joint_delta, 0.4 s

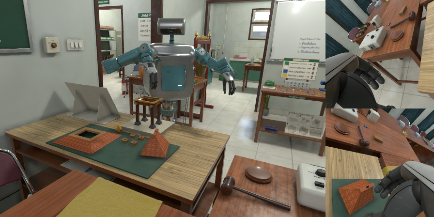R joints 68 58 -47 121 57 -92 52, 486 -273 337, -2 1 -100, 100 -3 -2, 41, tips 15 19 124, 21 75 125, 4 75 126. L joints 35 54 -27 131 38 -88 47, 460 268 264, 8 0 -100, -100 1 -8, 45, tips 15 -17 124, 21 -77 125, 4 -77 126. Torso joints 349. Base. Camera 1699 -622 592, -90 31 -30, 32 95 2

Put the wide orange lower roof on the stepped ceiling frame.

R438549514361529576454501t500500500i500501500m500500500 L500500500500500501500499t500500500i500500500m500500500 B500500500
